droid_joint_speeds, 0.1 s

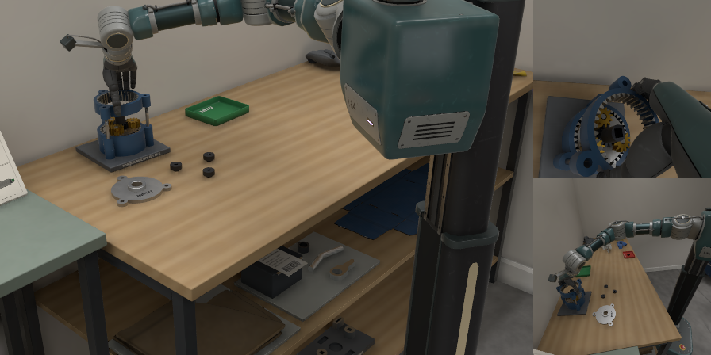R joints 58 81 -67 77 54 -82 92, 451 -637 131, -2 8 -100, -4 -100 -8, 96, tips 15 -3 124, 21 116 116, 3 117 118, -12 113 117, -28 112 96. Torso joints 743. Base. Camera 514 959 731, -23 -86 -45, -97 26 1

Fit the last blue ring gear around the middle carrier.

[-0.02, -0.01, -0.01, -0.01, 0.00, 0.03, 0.02, 0.06, 0.000, 0.000, 0.000, 0.000, 0.000, 0.000, 0.000, 0.000, 0.000, 0.000, 0.000, 0.000, 0.000, 0.000, 0.000, 0.000, 0.000, 0.000, 0.00]
